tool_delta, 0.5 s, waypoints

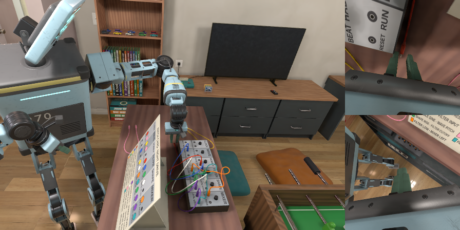R -376 596 610, 33 85 41, 77 0 -63, 0. L 58 750 883, -2 99 16, -99 0 -15, 20. Base. Camera 781, 4 55 83, 100 -7 0

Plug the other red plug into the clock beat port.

R500500500500500500501 L506508512501495501495 B500500500
